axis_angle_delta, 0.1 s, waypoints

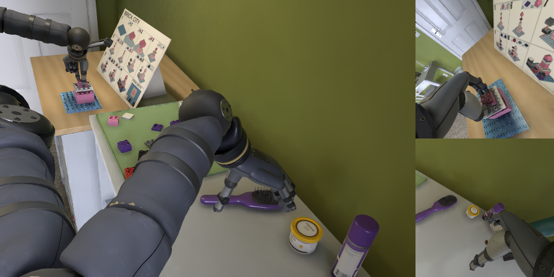R 370 -449 1051, 0 0 -100, 88 -48 0, 96, tips 15 -12 123, 21 106 124, 4 106 125, -13 107 122, -28 104 102. L 528 474 886, 0 0 -100, -28 -96 0, 25, tips 14 -26 124, 23 -66 125, 5 -66 125, -10 -43 56, -22 -42 51. Base. Camera -37 -701 1492, 62 56 -56, 71 -70 9

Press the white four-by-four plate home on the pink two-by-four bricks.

right position: 0.0 0.0 0.0
left position: -0.1 0.0 0.0; rotation: 0.74 -0.38 -0.55 0.5; gripper: 1.0; thumb: 0.5 -4.0 -1.8; index: -0.3 2.2 -0.8; middle: 0.0 1.9 -0.9; ring: 0.0 0.0 0.0; little: 0.1 0.1 0.1
base: 0.0 0.0 0.0
